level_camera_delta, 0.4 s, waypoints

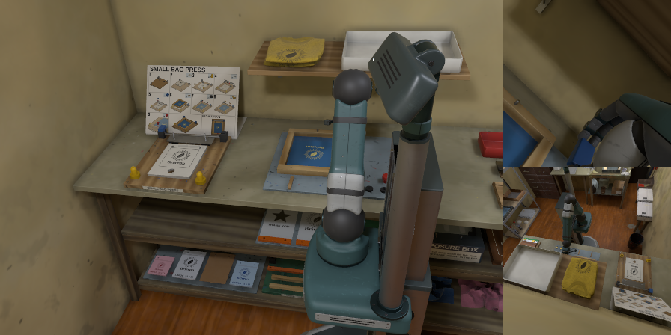R 302 874 1500, 10 93 36, 19 -37 91, 30, tips 15 23 124, 21 69 125, 4 69 125. Base. Camera 1004, -4 57 82, 100 7 0

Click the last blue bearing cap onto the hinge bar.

R500500500500500500485t502522494i499486496m500492497 B623500500
